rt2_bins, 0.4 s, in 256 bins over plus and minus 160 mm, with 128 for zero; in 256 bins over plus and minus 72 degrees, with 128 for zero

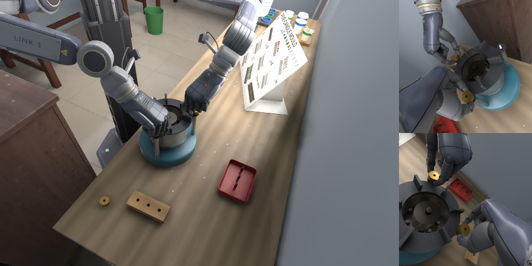R 479 -71 168, 0 0 -100, 78 63 0, 10, tips 15 30 124, 15 65 125, 7 45 63, -10 43 56, -22 41 51. L 460 77 169, 0 0 -100, -15 99 0, 10, tips 15 -29 124, 17 -65 125, 7 -45 63, -10 -43 56, -22 -42 51. Base. Camera 847 -221 649, -48 41 -77, 55 83 10

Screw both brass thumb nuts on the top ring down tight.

0 128 128 128 127 128 65 255 128 128 128 128 128 128 128 128 128 128 128 128 128 128 128 129 128 128 129 129 65 255 128 128 128 128 128 128 128 128 128 128 128 128 128 128 128 128 128 128
